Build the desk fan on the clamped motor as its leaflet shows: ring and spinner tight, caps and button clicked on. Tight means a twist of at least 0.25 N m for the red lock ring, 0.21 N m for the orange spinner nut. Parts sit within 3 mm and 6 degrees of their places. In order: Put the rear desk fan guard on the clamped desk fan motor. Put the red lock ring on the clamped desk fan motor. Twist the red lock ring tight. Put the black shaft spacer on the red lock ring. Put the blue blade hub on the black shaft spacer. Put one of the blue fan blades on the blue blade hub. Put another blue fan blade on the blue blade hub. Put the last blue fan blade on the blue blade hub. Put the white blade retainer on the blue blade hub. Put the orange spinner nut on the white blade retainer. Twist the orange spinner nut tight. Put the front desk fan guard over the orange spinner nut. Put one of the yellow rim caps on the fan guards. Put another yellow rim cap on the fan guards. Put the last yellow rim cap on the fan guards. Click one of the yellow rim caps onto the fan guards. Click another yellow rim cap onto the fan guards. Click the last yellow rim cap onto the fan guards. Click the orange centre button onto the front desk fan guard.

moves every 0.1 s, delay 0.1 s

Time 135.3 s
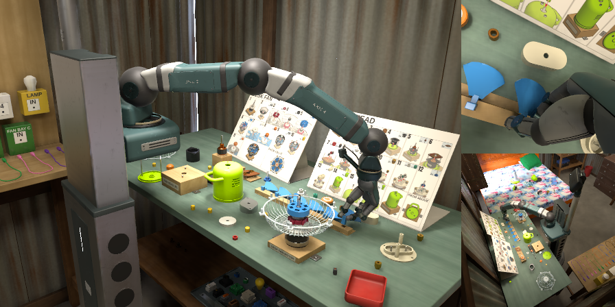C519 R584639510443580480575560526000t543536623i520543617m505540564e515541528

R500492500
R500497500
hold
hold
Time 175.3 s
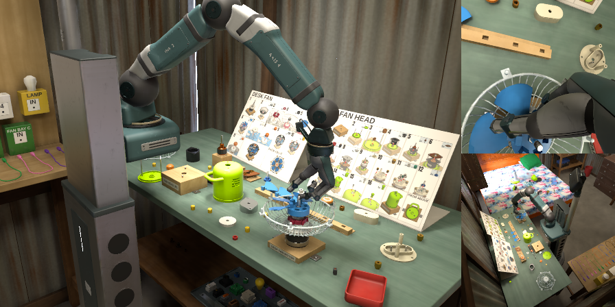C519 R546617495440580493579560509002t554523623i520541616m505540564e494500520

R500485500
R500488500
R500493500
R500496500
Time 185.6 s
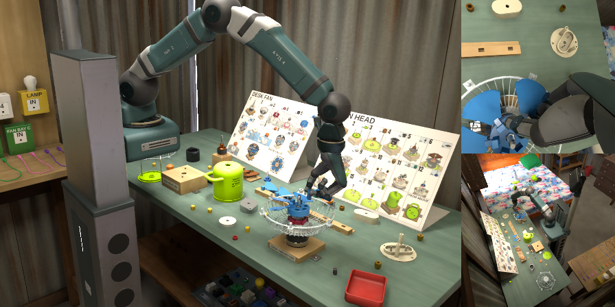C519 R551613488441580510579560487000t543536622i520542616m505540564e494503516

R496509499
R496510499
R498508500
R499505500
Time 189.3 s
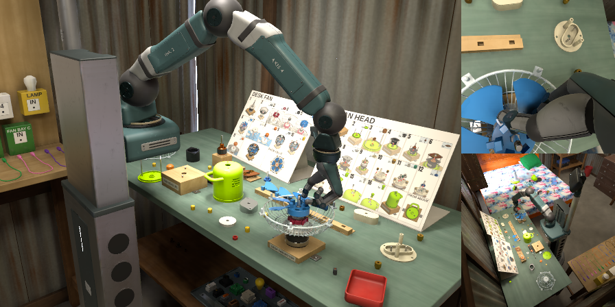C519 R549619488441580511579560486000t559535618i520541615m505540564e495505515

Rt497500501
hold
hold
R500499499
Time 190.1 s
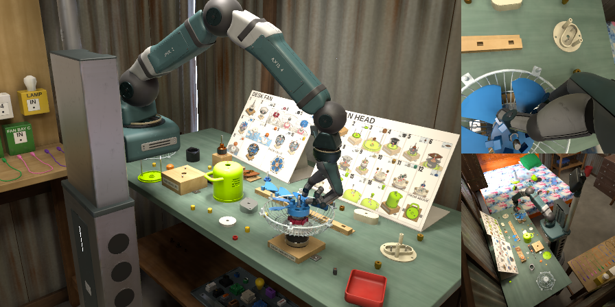C519 R549617488441580511579560486000t557535619i520541615m505540564e495504515

R499493504
R499496507500499500500
R499500509500498500500
R499504507
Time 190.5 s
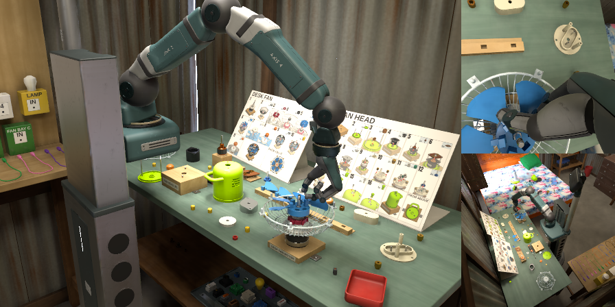C519 R549616490441580510579560487000t557535619i520541615m505540564e494502517

R500506503
R500506500
R500505500
hold
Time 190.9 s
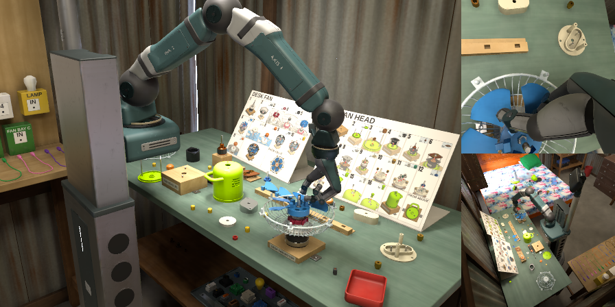C519 R549618491441580510579560487000t557535619i520541615m505540564e495503517

hold
hold
hold
R500498500
R500494501
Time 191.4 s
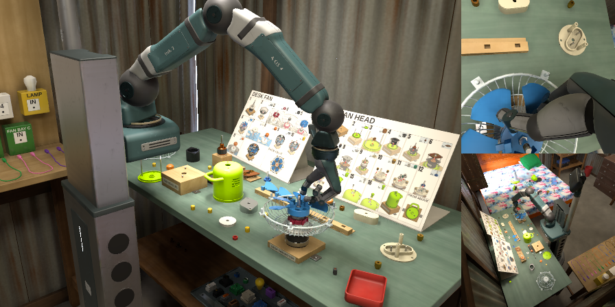C519 R549618491441580510579560487000t557535619i520541615m505540564e495503517

R500488506500499500500
R501485514500497500500
R503488529500494500500
R505494543500492500500
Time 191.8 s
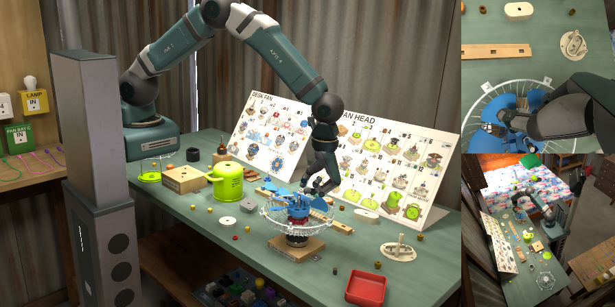C519 R549613498441580507580560491000t557535619i520541615m505540564e493499521

R504501552500491500500
R501506556500490500500
R498510557500489500500
R496513557500489500500
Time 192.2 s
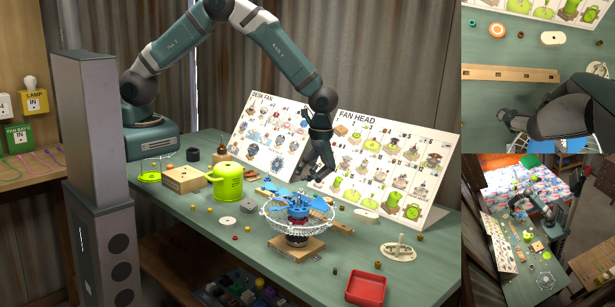C519 R550615521440580497580560503000t557535619i520541615m505540564e495496533

R493517556500489500500
R490520554500489500500
R488523550500490500500
R486526546500491500500
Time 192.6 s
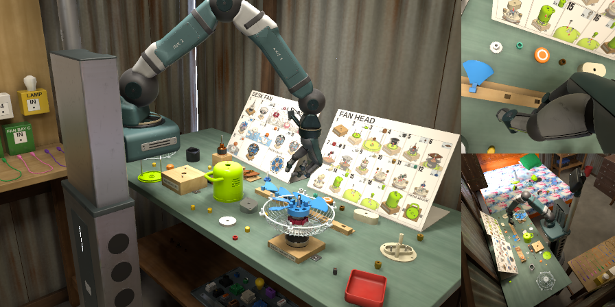C519 R547623544441580487578560517000t557535619i520541615m505540564e497497545

R487528539500492500500
R489527531500493500500
R491523522500495500500
R495518513
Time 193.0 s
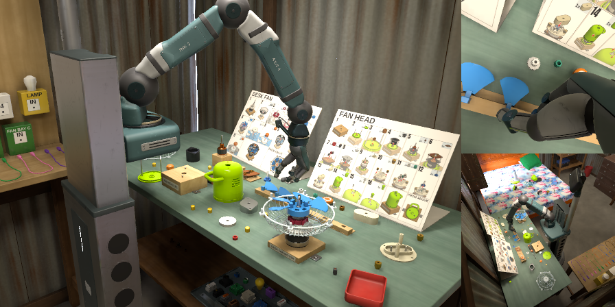C519 R542635558443580481576560525000t557535619i520541615m505540564e501503553

R497511506500499500500
R499506502
R500502501
hold
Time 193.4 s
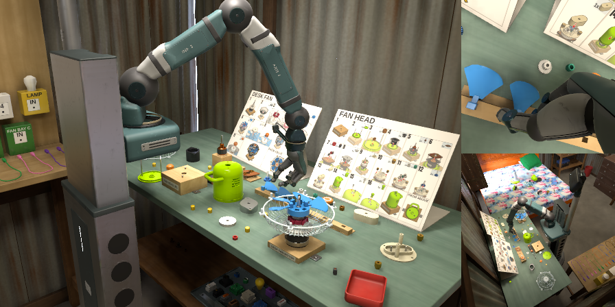C519 R541638560443580481576560526000t557535619i520541615m505540564e503505555

hold
hold
R499504500
R499508499
R500513499
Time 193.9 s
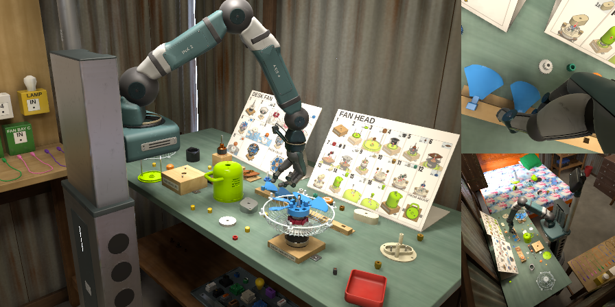C519 R541640560443580481576560526000t557535619i520541615m505540564e503506555

R501517499
R500515500500499499500
R500511500
R500507500
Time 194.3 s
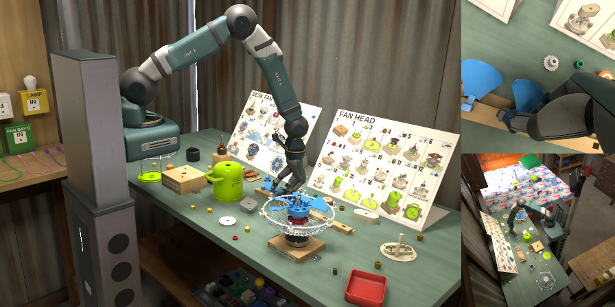C519 R541646560444580480576560526000t557535619i520541615m505540564e506510555

R500504500
R500502500
hold
hold
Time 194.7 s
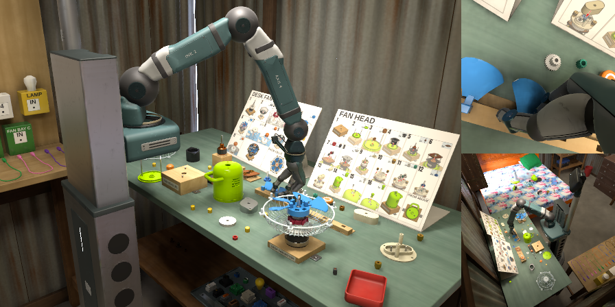C519 R541647560444580480576560526000t557535619i520541615m505540564e507511555

R499500501t497499501
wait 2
Rt498500501
Rt497500501
hold
Rt496499501
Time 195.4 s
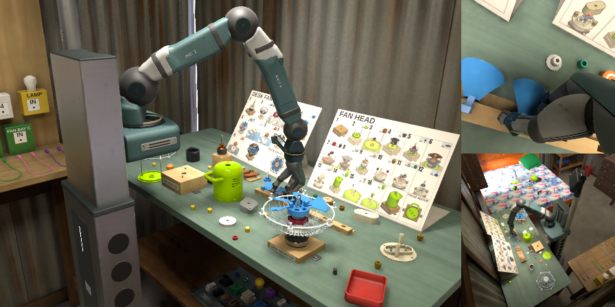C519 R541647560444580480576560526000t551534621i520541615m505540564e507511555

Rt496498501
Rt496500501
Rt496501501
Rt496502501
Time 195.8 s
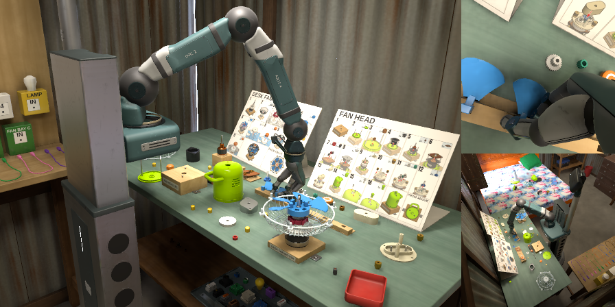C519 R541647560444580480576560526000t547533622i520541615m505540564e507511555

Rt496502501
Rt496501501
Rt496500501
Rt496499501
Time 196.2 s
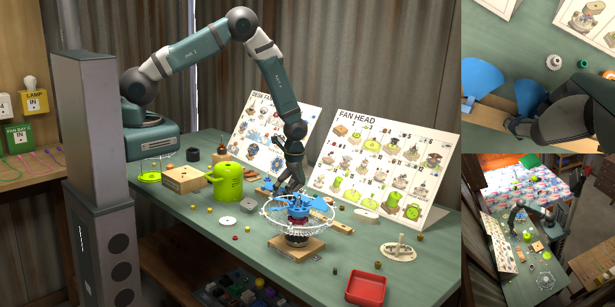C519 R541647560444580480576560526000t543534623i520541615m505540564e507511555

hold
Rt496501501
Rt496504500
hold
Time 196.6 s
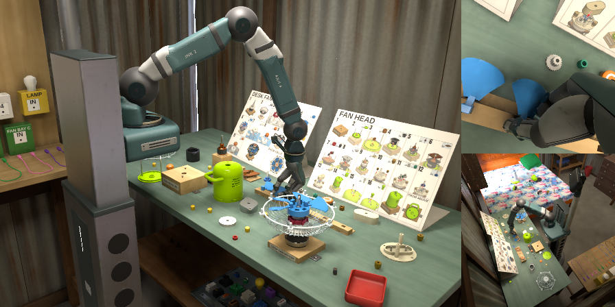C519 R541647560444580480576560526000t542533623i520541615m505540564e507511555

hold
hold
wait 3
R500500500
R500498500
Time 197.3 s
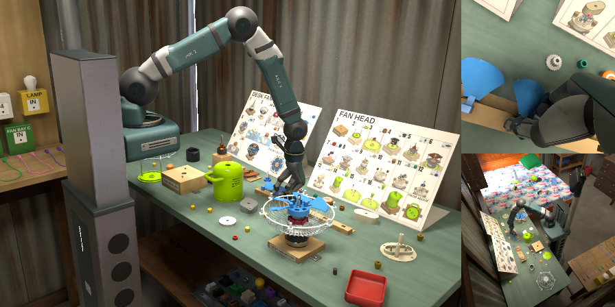C519 R541647560444580480576560526000t542534623i520541615m505540564e507511555

R500495500
R500493500
R499490500
R499486500
